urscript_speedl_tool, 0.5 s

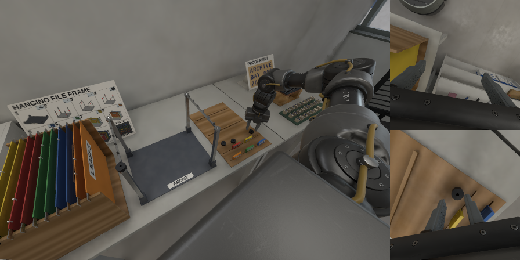R 314 599 574, 0 100 0, 97 0 -23, 36. L -569 339 -70, 0 100 0, -79 0 -62, 110. Base. Head -38 47. Camera 641, 0 73 68, 100 0 0

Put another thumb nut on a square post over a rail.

speedl(in_tool([0.006, 0.006, 0.008, -0.01, 0.00, 0.02]), a=5) # right
rq_move(171) # right
speedl(in_tool([0.000, 0.000, 0.000, 0.00, 0.00, 0.00]), a=5) # left
rq_move(0) # left
set_base([0.000, 0.000, 0.000])
set_head([0.00, 0.00])
